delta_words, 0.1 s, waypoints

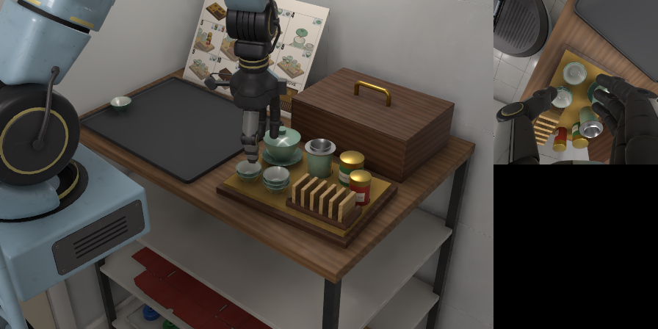R 0 709 1149, 1 100 4, 20 -4 98, 67, tips 0 -46 176, 30 44 178, 0 44 178, -30 44 178. Base. Camera 838, -2 56 83, 100 3 0

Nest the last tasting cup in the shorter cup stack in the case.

R left 38 up 1 away 40 ccw 5 open 1t500499500i500500500m500500500r500501500 B501500500
